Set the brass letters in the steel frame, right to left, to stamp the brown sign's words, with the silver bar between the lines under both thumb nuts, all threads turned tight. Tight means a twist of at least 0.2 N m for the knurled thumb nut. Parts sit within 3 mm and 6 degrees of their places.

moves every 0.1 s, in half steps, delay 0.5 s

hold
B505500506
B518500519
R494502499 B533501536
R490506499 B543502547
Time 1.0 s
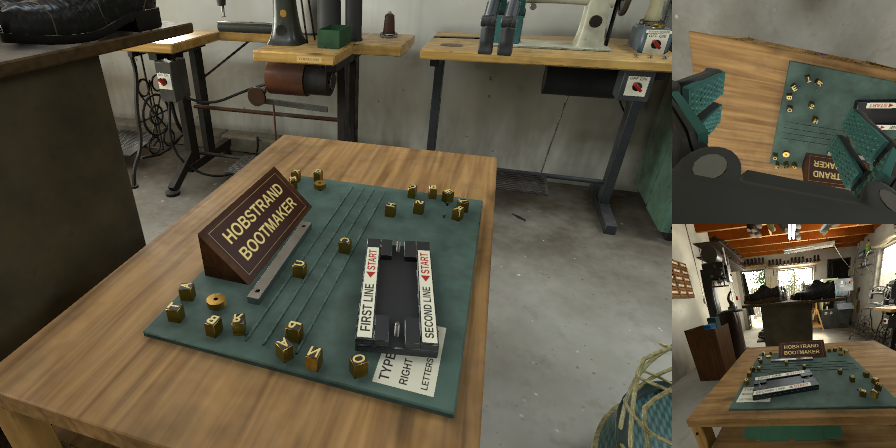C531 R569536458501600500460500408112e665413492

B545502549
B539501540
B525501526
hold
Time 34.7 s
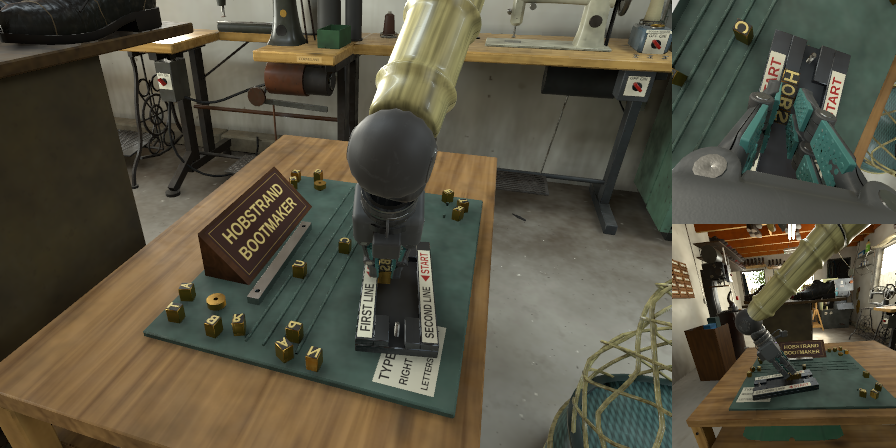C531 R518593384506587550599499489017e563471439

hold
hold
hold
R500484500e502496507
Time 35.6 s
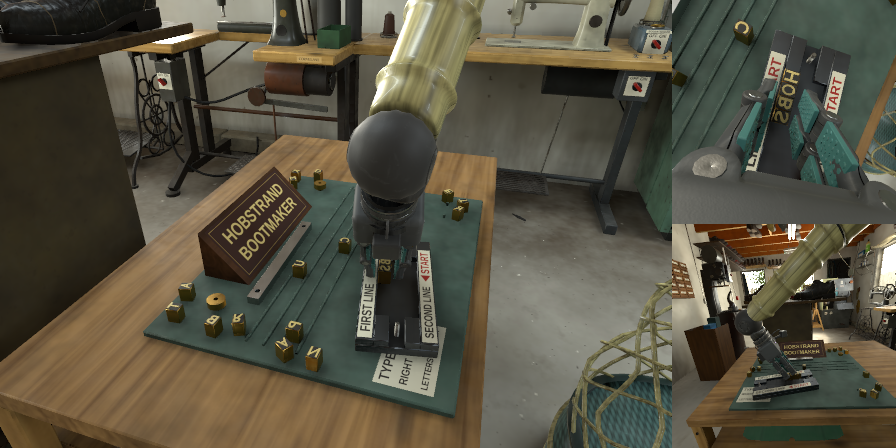C531 R518593384506586550599499489026e564470439

R443488480500588500500e477562487
R432492477500604500500e475574487
R424496473500612500500e474582489
R422500473500614500500e476582496
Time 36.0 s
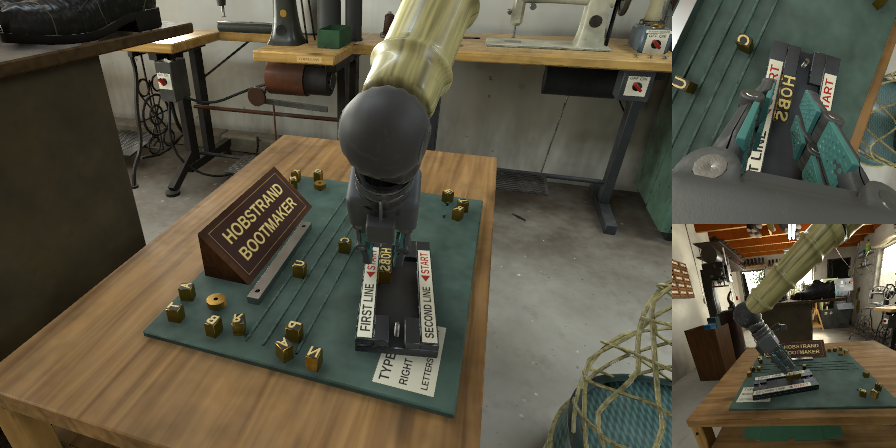C531 R515586384512586549597499477029e564470439

R421502472502612501500e483576502
R417502469501614502500e485564508
R415500469499614502500e488548515
R411500469499614502500e494532523
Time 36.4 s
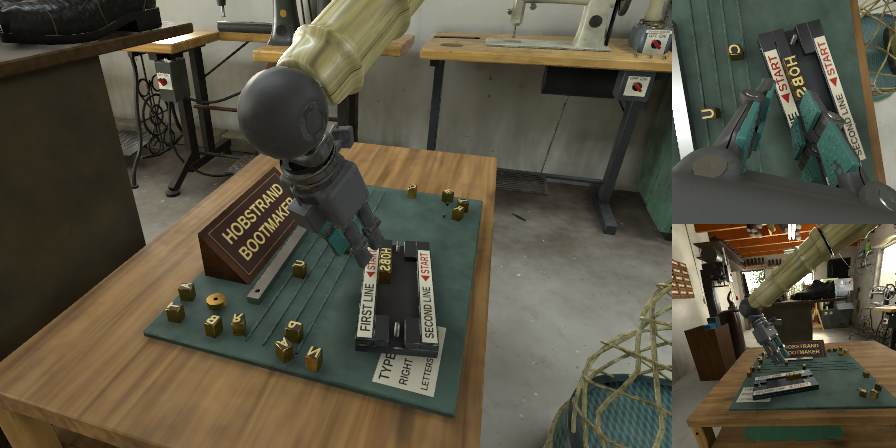C531 R502583379541586530561500421029e559485436

R407500470499614502500e498514529
R406502472499614502500e498498529
R405506476499614504500e500482531
R406514478499612504500
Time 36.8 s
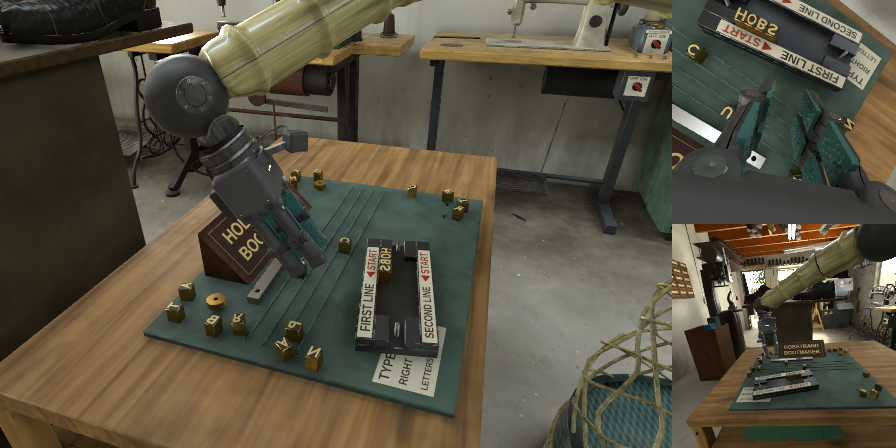C531 R485584372550586491481501402029e555499437

R417520484499598502500
R433526488499580502500
R453524491501556504500
R470518496501534504500
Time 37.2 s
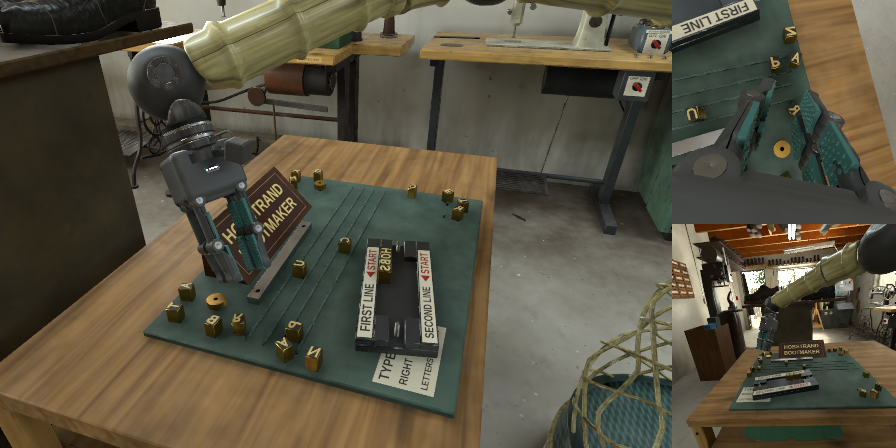C531 R468584367532586461420502440029e555502440

R488510499499516502500
hold
R500500500
R500498500501500502500
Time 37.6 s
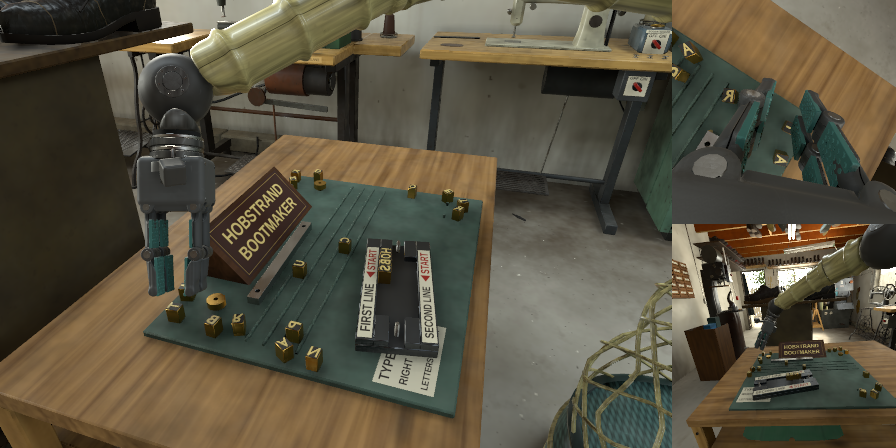C531 R449589363496587451401502512029e555499439

hold
hold
R499516502500498500500
R499530504
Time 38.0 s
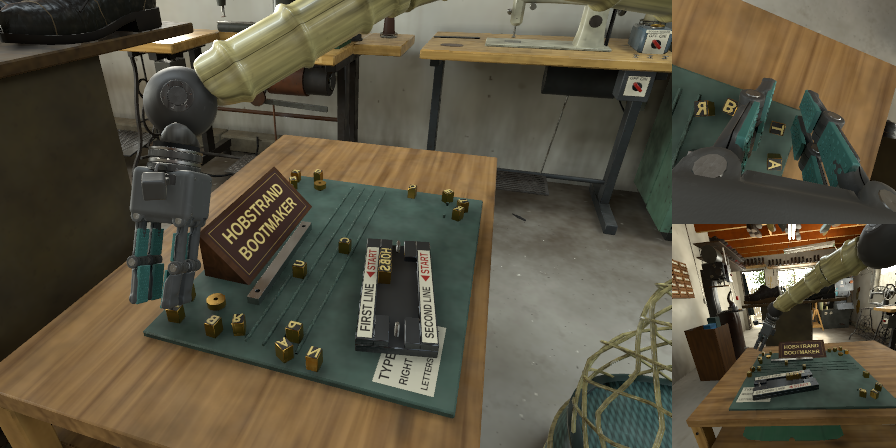C531 R446591363490587451403501523029e555499438

R501532504500498500500
R501520502
R502508501
hold
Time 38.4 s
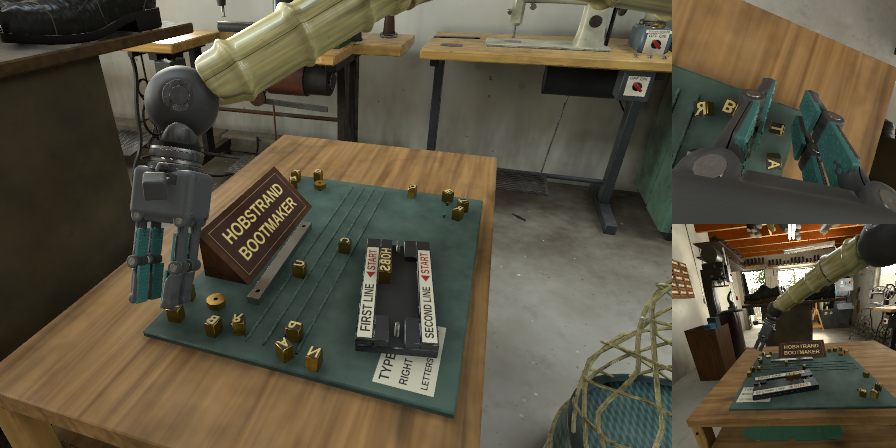C531 R446591362489587452403500523029e555499438

R500500500500500500483
hold
hold
hold
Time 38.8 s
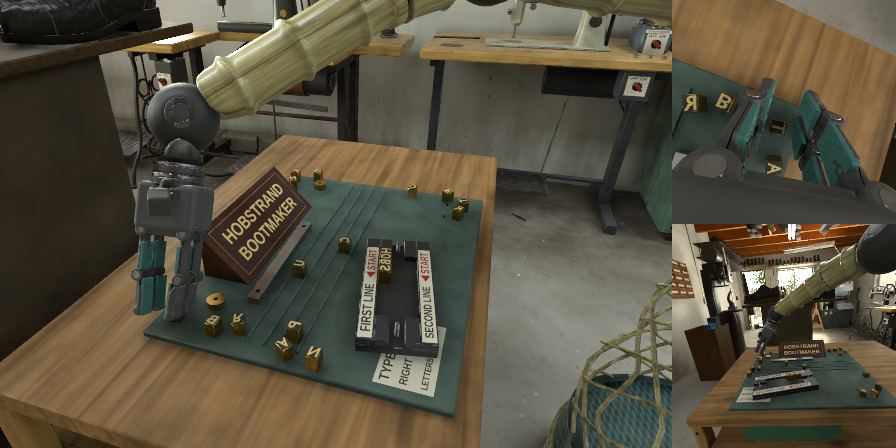C531 R446596363490587451402500522029e555502438

hold
R500500500500500500494
hold
hold
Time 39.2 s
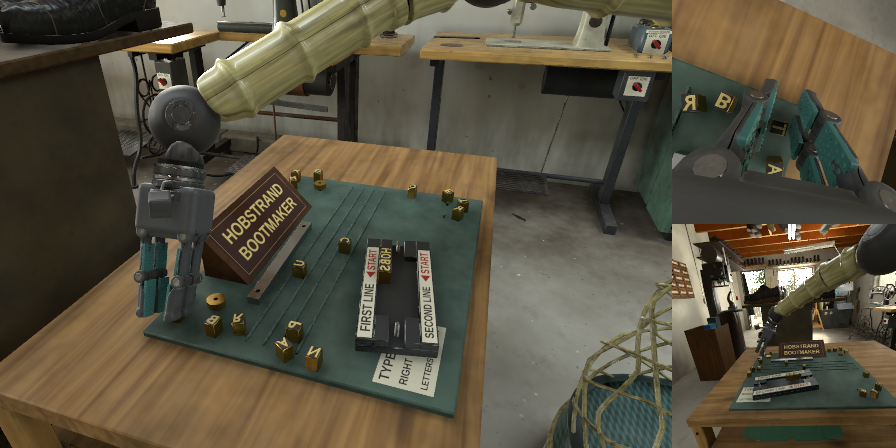C531 R446596363490587451402500522017e555503438

R501484498
R502468499
R516452502
R533450507500498500500
R563456513500496500500e519412553
R593470517
R615484519500496500500
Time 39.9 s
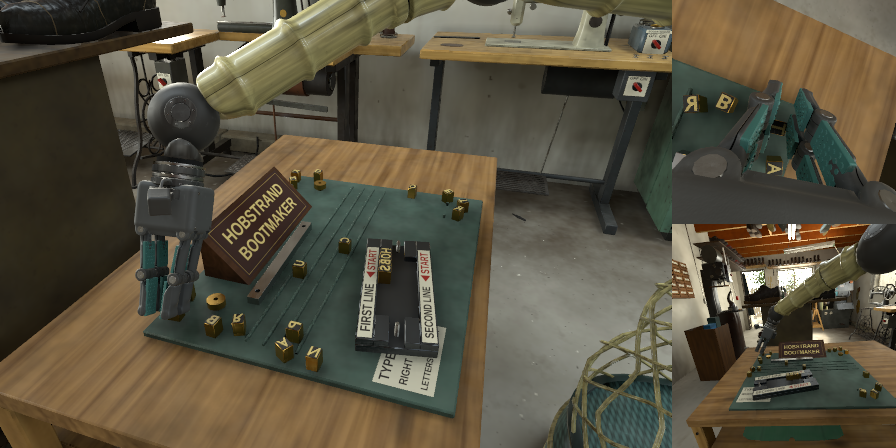C531 R446593363489587451402500522017e555500438

R625494522501494498500
R627500522501492498500e536426559
R625500522499492498500
R627500522499494498500
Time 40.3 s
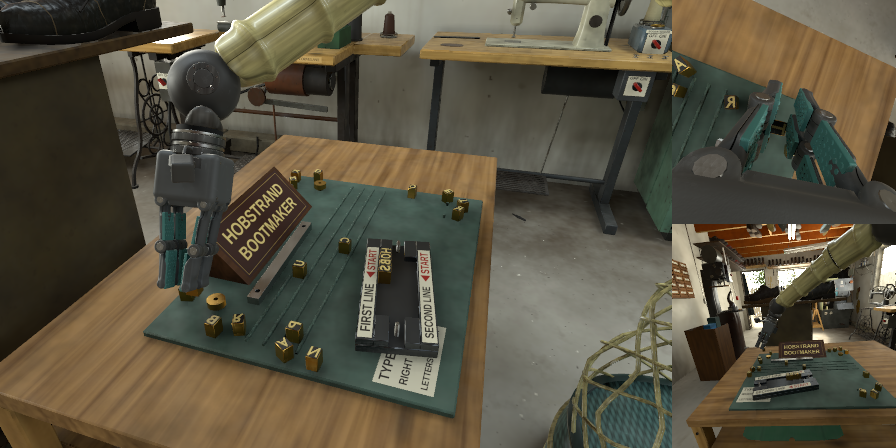C531 R459585365489587451402499521017e559481448

R625500522501494496500
R619506520501494496500
R605512518501494498500e526464532
R579514513e516480525
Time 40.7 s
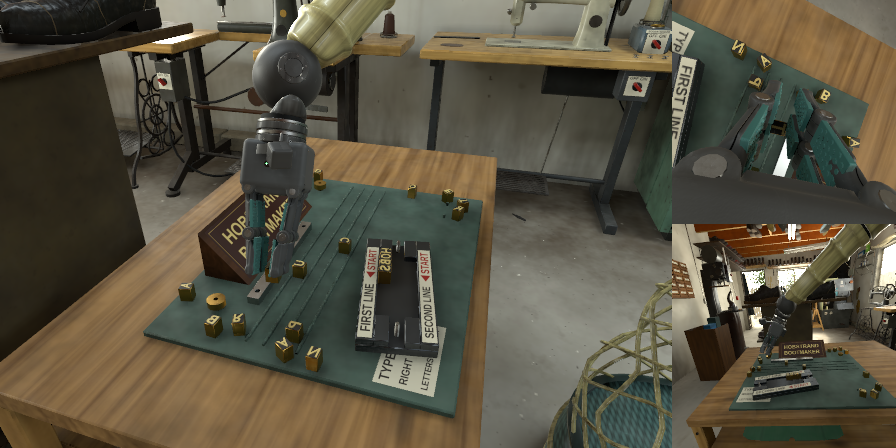C531 R486584370491587451401499516017e567463461

R548510507501496498500
R522506502
R506504500
hold
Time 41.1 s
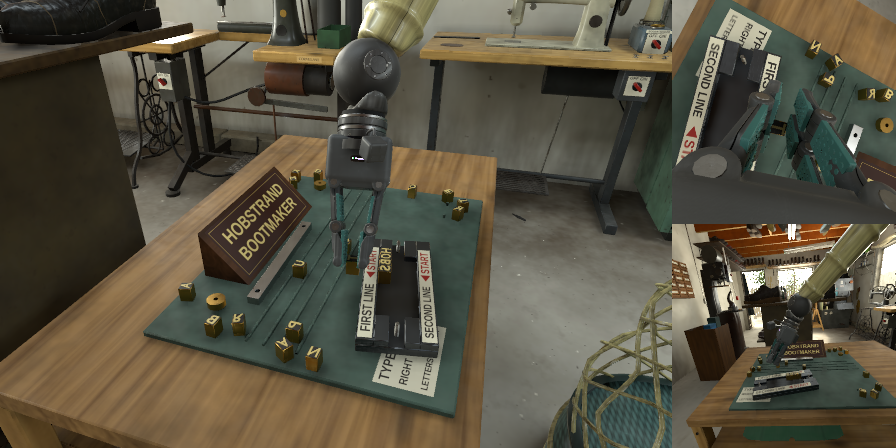C531 R511585375493587451401499513017e575452468

hold
R500514500
R499526502
R499528502
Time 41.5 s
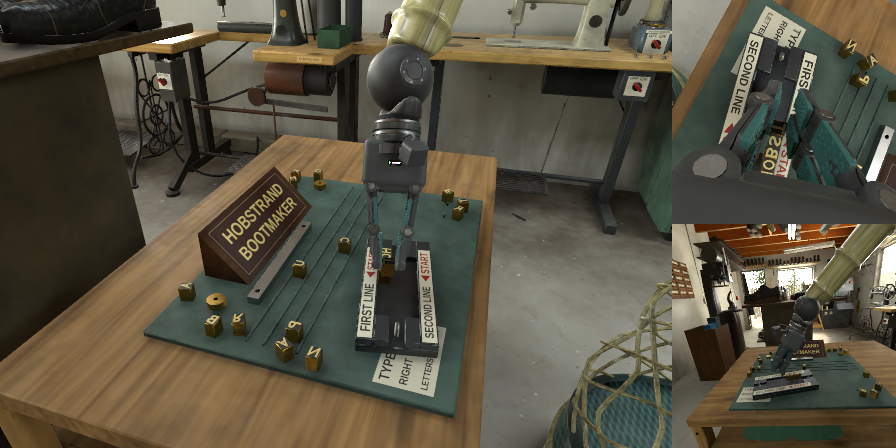C531 R518586376495587451401500511017e576451470

R498522501
R497514503
R496508505
R496506505
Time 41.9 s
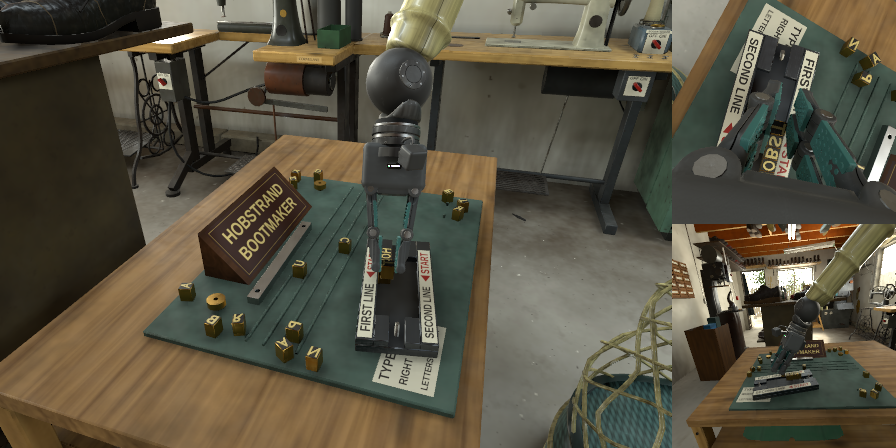C531 R518589376495587451401500511017e574453470

R499506502
hold
hold
R500502500500500500510
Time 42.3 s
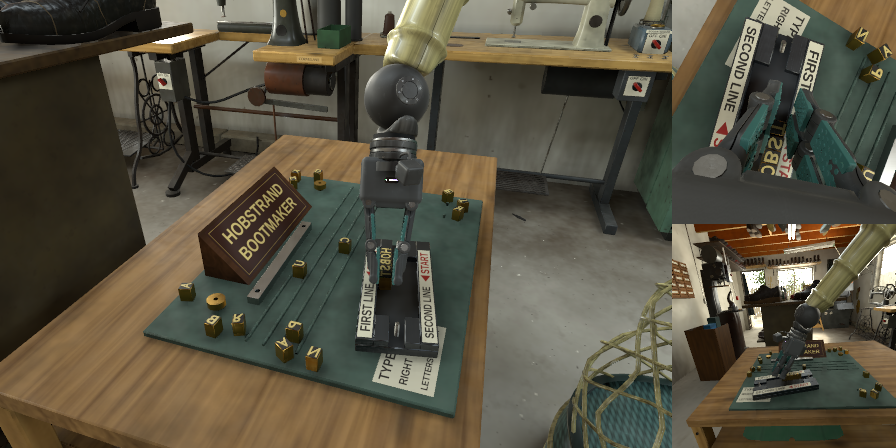C531 R517593377495587451401500511017e573455470

R500500500500500500509
hold
hold
hold
hold
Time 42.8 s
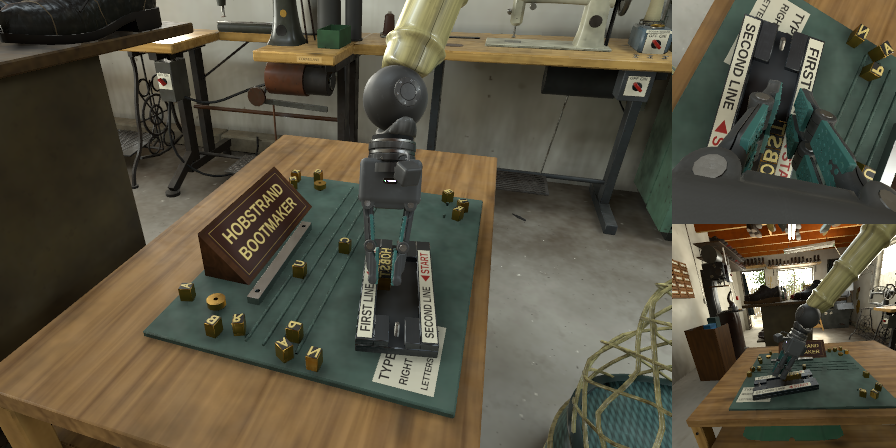C531 R517593377495587451401501511017e573456470

hold
hold
R501484498
R499468498500498500503
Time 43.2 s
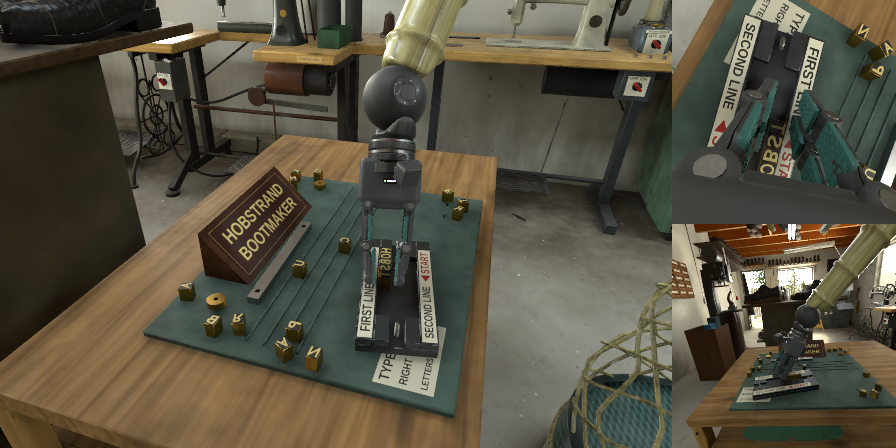C531 R517593377495587450401501511026e573456470

R488460492504486501500
R473466486506468500500
R447476475512440501500e468546479
R426488467518416503500e448580455
R414496464519402507500
R413502464518398509500
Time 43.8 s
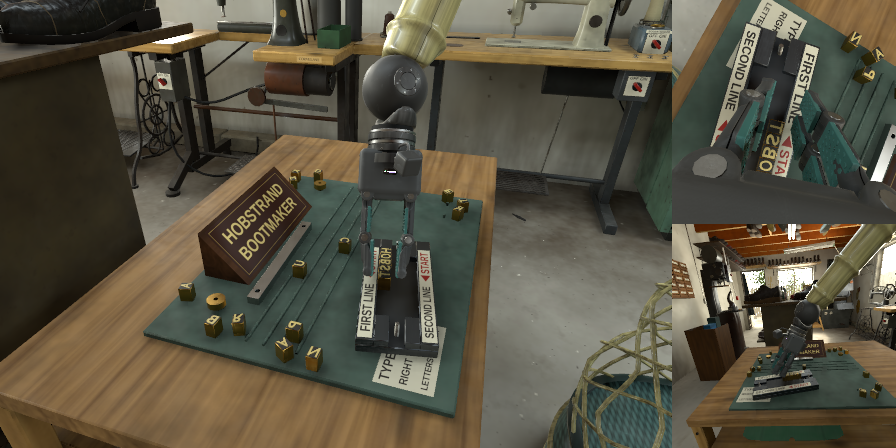C531 R516588376497587451400500507029e574453470

R414502466517396515500
R413504468514396518500
R417514471509398519500e476590398
R421526476507406519500
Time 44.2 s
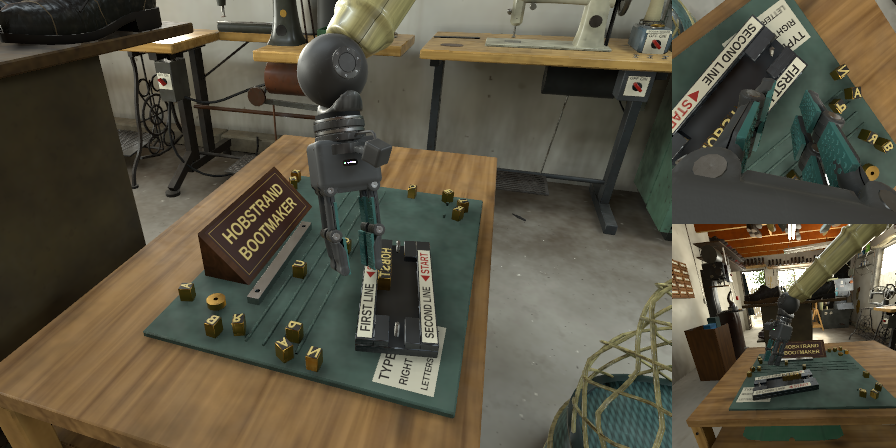C531 R501584370519592466412500452029e565467460

R440534484504428516500
R461534489501454511500
R481522495500476506500
hold
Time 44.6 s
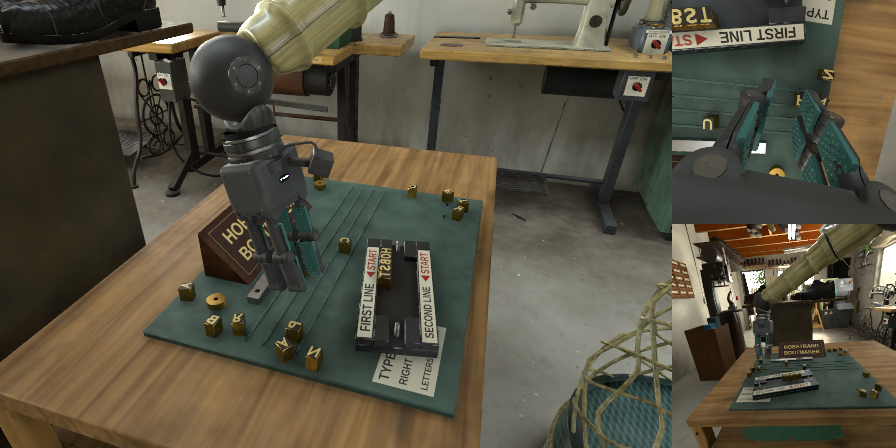C531 R485585364525596490462500408029e559482443

R500500500
hold
hold
hold
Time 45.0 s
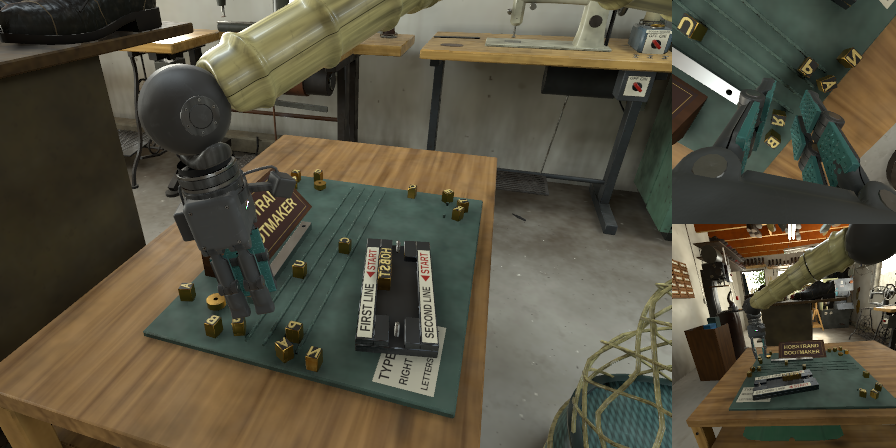C531 R474591361519598502507500400029e557497428

R500516500
R500532500
R500532500
R500518500
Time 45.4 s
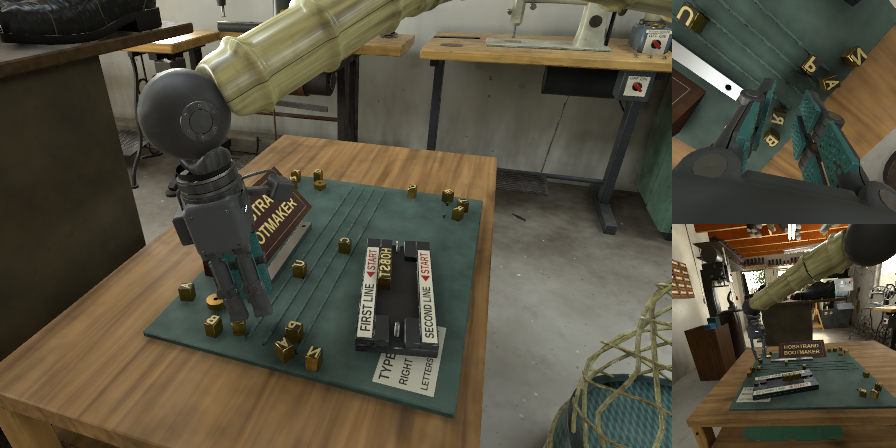C531 R474592361518598502509500400029e557498427

R502508501
hold
hold
R500498500500500500483
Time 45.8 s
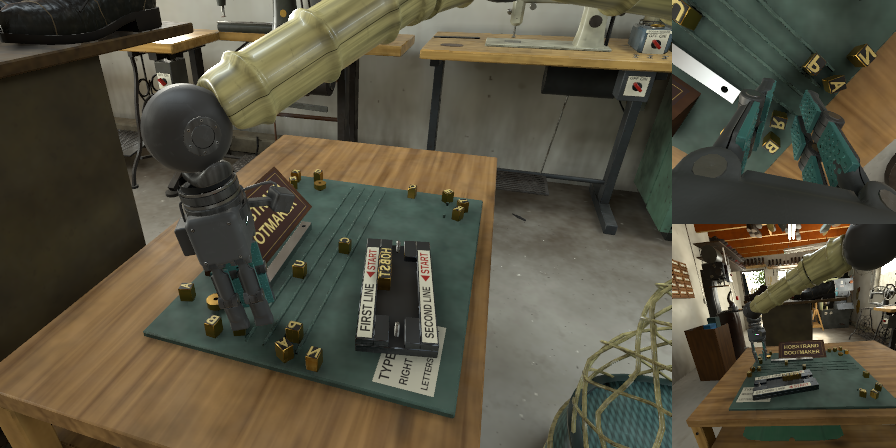C531 R473597361518598502509500400029e556501426

hold
hold
hold
hold
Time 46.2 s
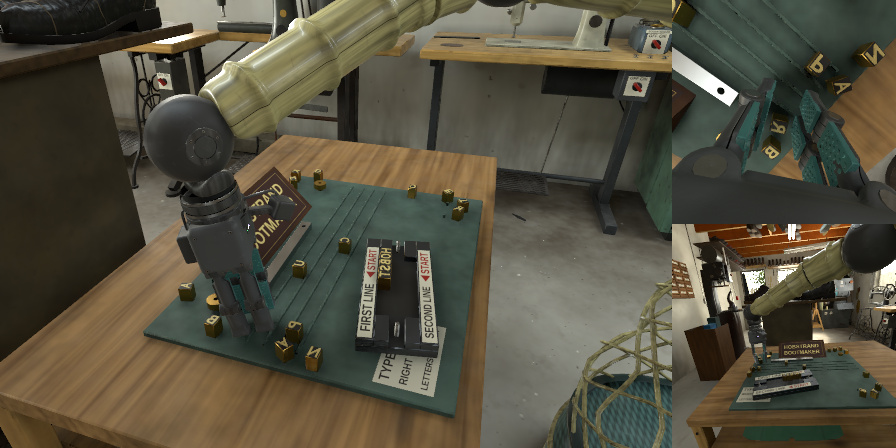C531 R474598361518598502509500400029e556502426

R500500500500500500494
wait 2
R500486500
R504468499500502500500
R514450502500514500500e504458522
R530444504500532500500e507438541
R554456508498558499500e514412556
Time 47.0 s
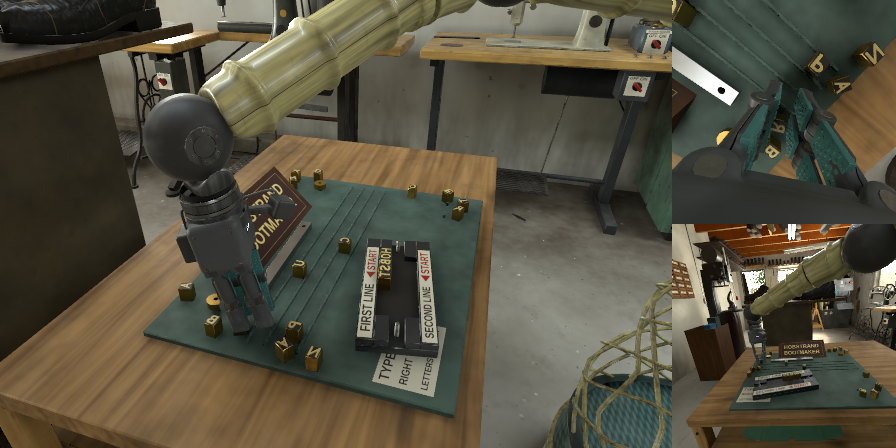C531 R473598361518598502509500400017e556502426

R574472510498580499500e523396560
R586486513498594499500e530394558
R587494516498598499500e538392542
R586498517499602498500e546392521
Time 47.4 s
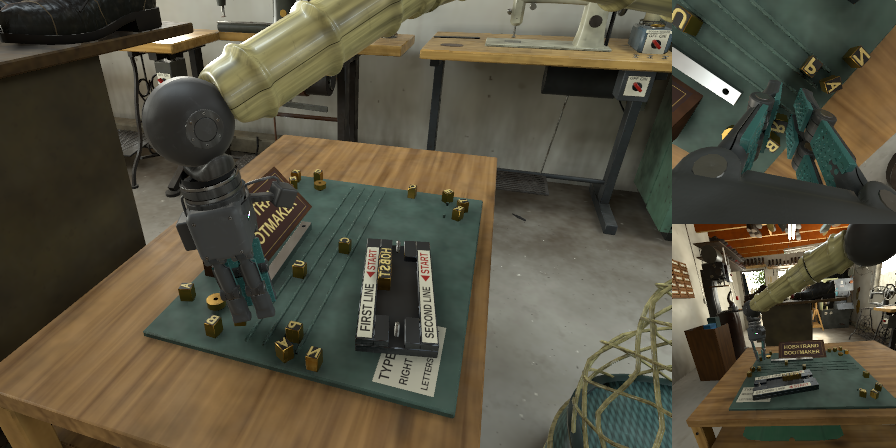C531 R475590362517598501501501400017e557493431

R586498519501604498500e554394500
R583502521501602498500
R579506524500598500500
R561510521500578500500
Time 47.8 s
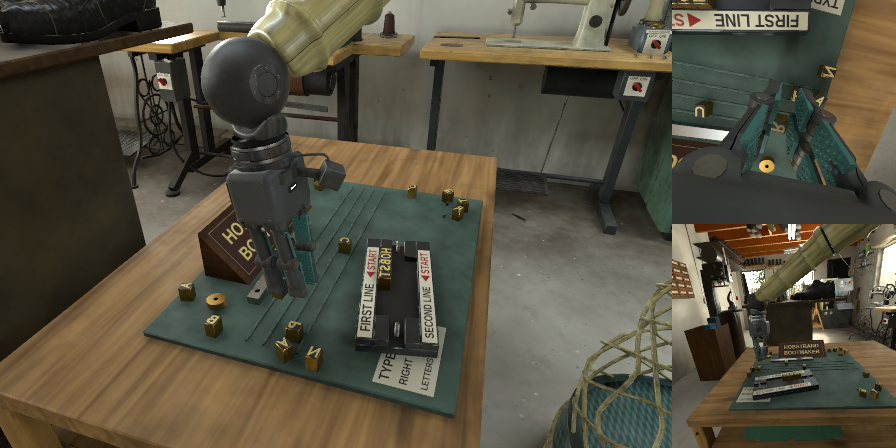C531 R491585364514599491444500417017e564469442

R538512514501550498500
R518510509501526498500
hold
hold
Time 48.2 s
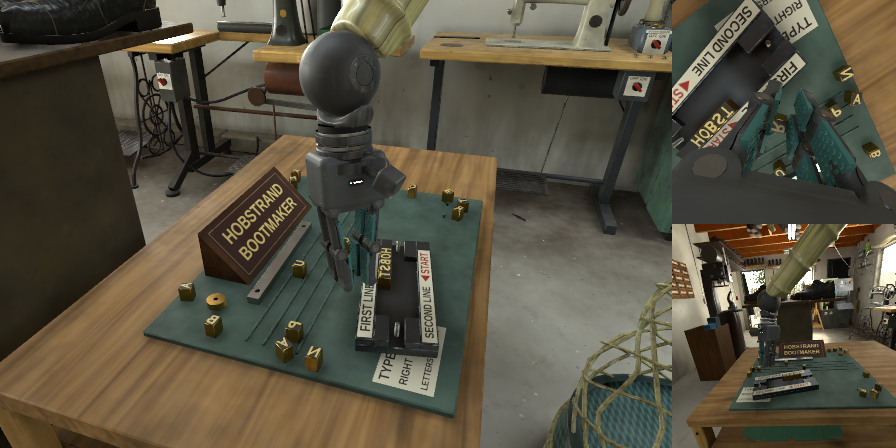C531 R507586367506598484405500469017e573452441

hold
hold
hold
R502512501
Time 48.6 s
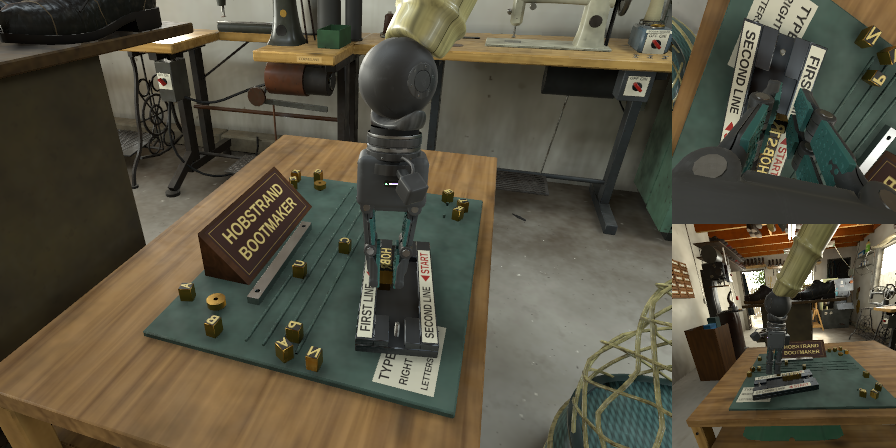C531 R517588371499599483401500511017e581442433

R502526501e487516501
R500530500
R498522501
R497512503
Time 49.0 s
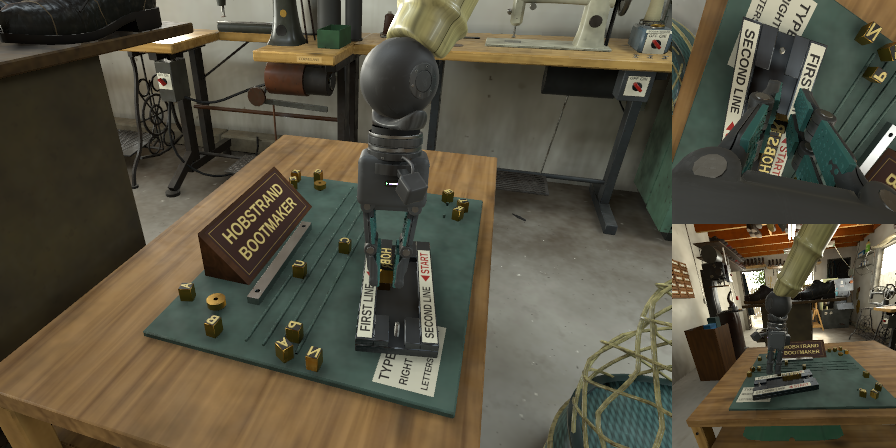C531 R517588371499599483401500511017e581442433

R496506505
R496506505
R498506501
R498504499
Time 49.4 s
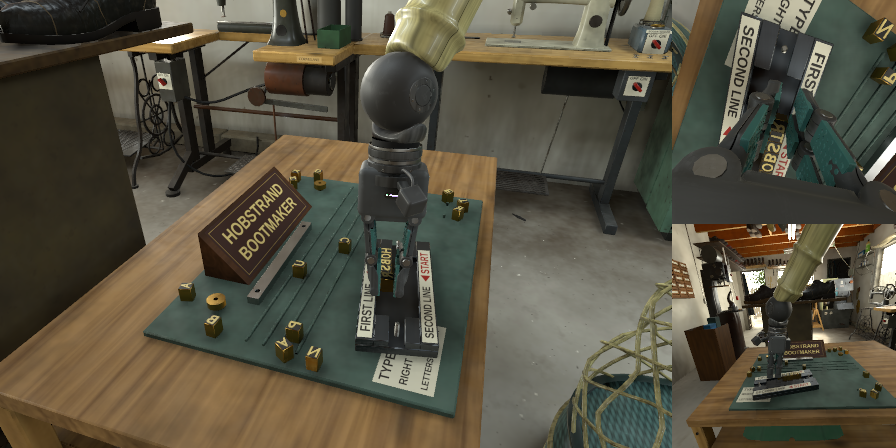C531 R517593371499599483401501511017e579445432

hold
hold
R500502500499500502510
R500500500499500502509
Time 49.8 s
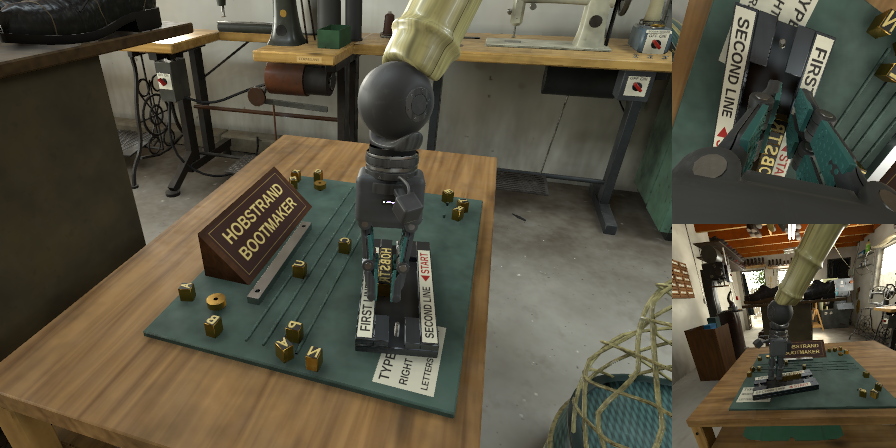C531 R516594372499599483401501511017e578446433

hold
hold
hold
hold
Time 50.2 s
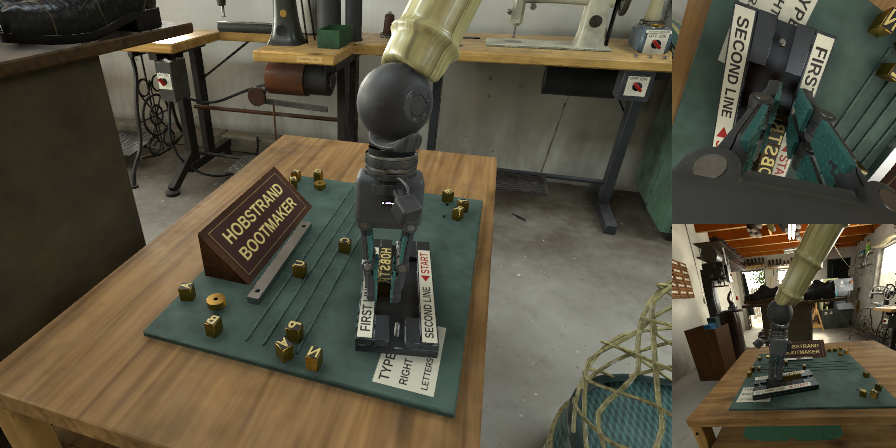C531 R516595372499599483401501511019e578446432

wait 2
R501484498
R498470499500500500503
R487464501498500499500
R469468500496500501500
R437474502491498502500e477524548
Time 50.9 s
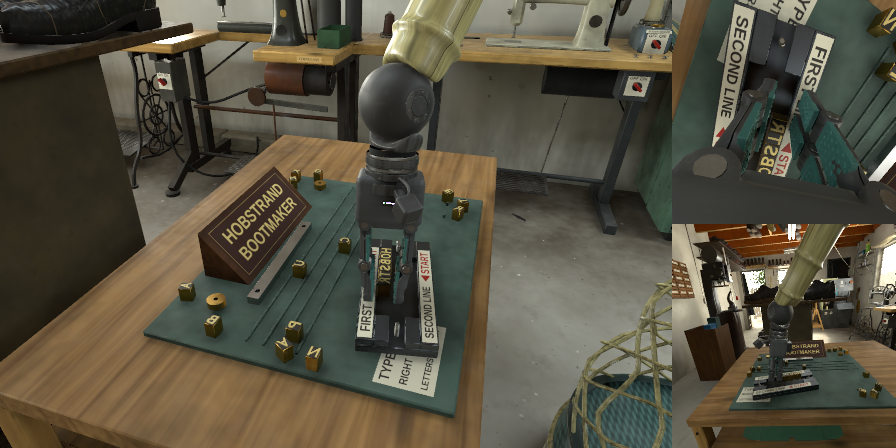C531 R516595372498599483401500511026e578446432

R410480502487496501500e460548562
R391490505484496500500e452568562
R382494505481498501500e450580555
R381496505481498503500e449588548
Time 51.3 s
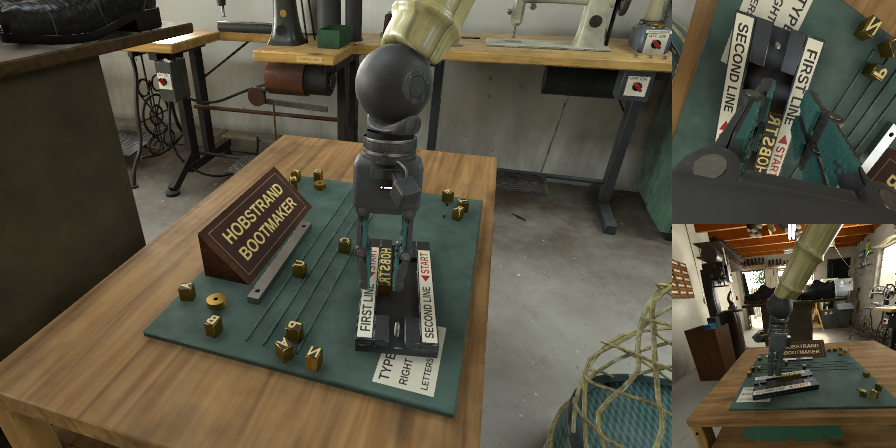C531 R513588372498598481401500511029e579444435

R379496504482498503500e452596539
R379498504482498503500
R379502502482496503500
R387512502482496503500
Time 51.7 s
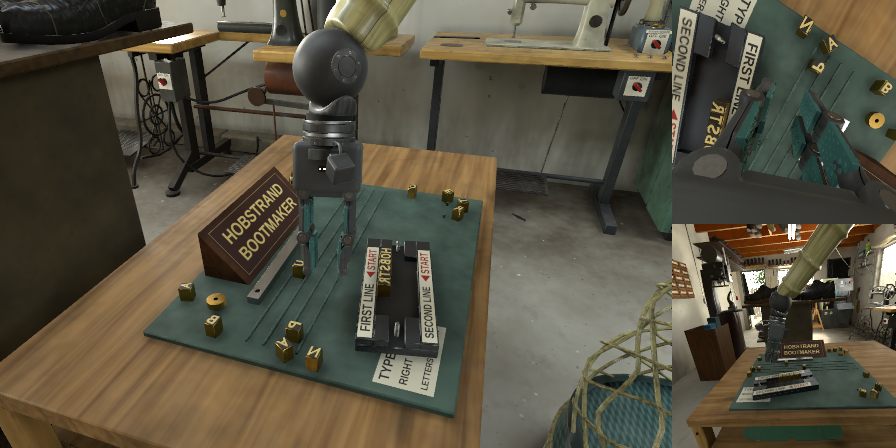C531 R491585373499596471400501509029e570457447

R398524501484498504500
R427532501489500503500
R455528498493500502500
R480516497
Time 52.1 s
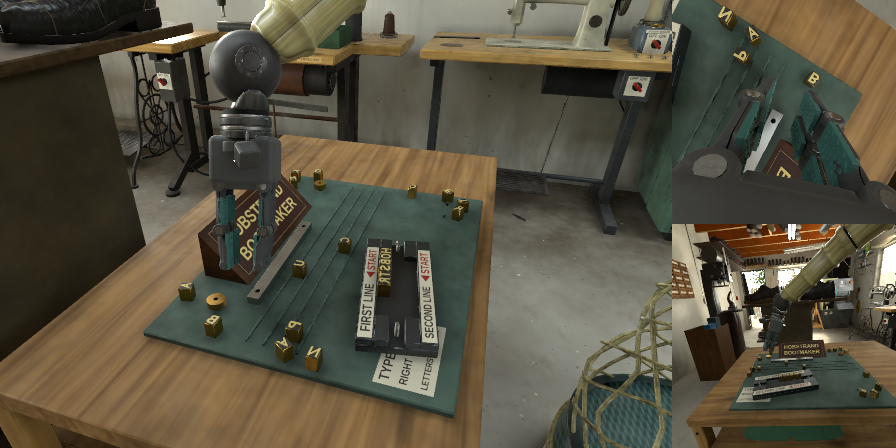C531 R465584374499591459400501506029e560479452

hold
hold
hold
hold
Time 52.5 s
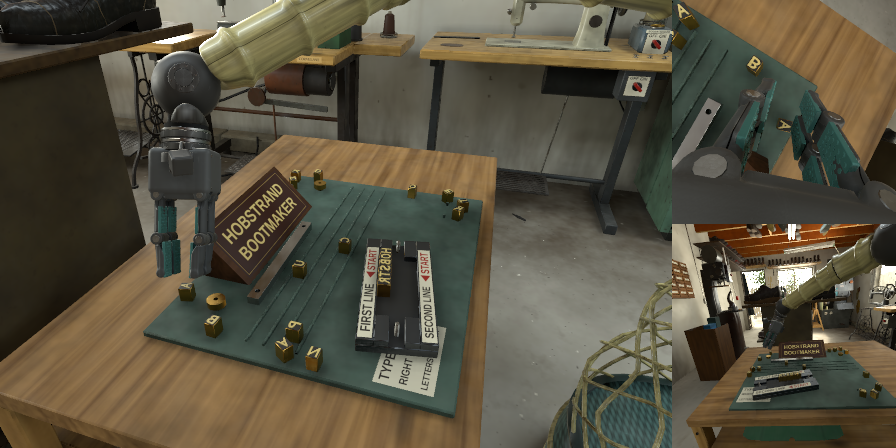C531 R449590374499587451400501505029e555498449

hold
R498498499498500499500
hold
hold
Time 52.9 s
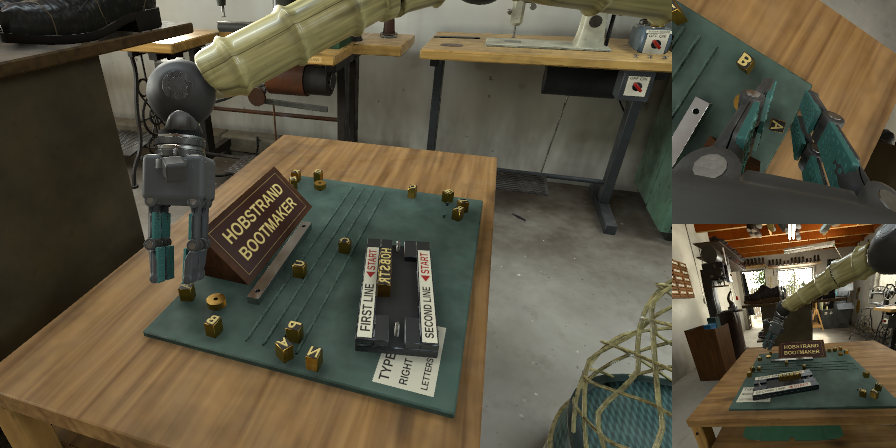C531 R448591374498587451400500505029e554502447

R501500498
hold
R501502498
R500514500
R500528500
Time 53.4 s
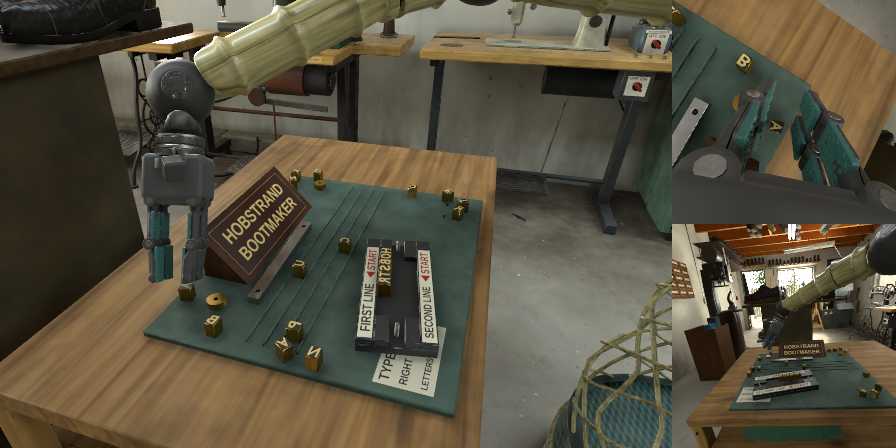C531 R447591374498587450400501505029e554503447

R500530500
R500520500
R500506500
hold
R500500500500500500483
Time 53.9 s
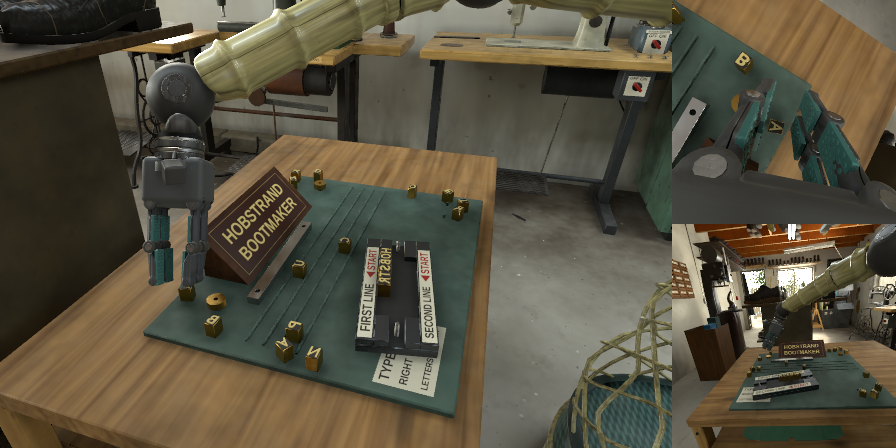C531 R447594374498587450400501505029e554505447

hold
hold
hold
hold
